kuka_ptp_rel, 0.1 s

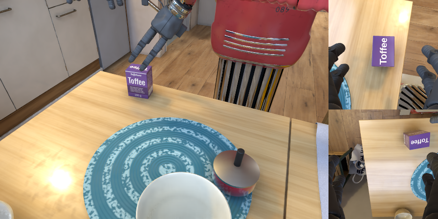R joints 12 129 8 110 -50 86 110, 400 -425 281, 0 0 -100, 0 100 0, 126, tips 18 -74 147, 18 74 147, -18 74 147, -18 -74 147. L joints 108 -3 -90 99 -97 56 -63, 395 -270 150, 10 -58 -81, -99 -16 0, 115, tips 18 66 147, 18 -65 147, -18 -65 147, -18 65 147. Torso joints 287. Camera 938 51 430, -71 -35 -62, -43 90 -1

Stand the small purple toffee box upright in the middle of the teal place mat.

R: PTP_REL {A1 0.07, A2 0.00, A3 -0.01, A4 0.05, A5 0.01, A6 0.01, A7 0.03}
L: PTP_REL {A1 -1.53, A2 -1.03, A3 -1.53, A4 -1.12, A5 -1.80, A6 -1.18, A7 0.20}
L: GRIP(101.2)
L: SET_thumb({thumb_x 0.0, thumb_y -3.6, thumb_z 0.0})
L: SET_index({index_x 0.0, index_y 3.1, index_z 0.0})
L: SET_middle({middle_x 0.0, middle_y 3.1, middle_z 0.0})
L: SET_ring({ring_x 0.0, ring_y -3.1, ring_z 0.0})
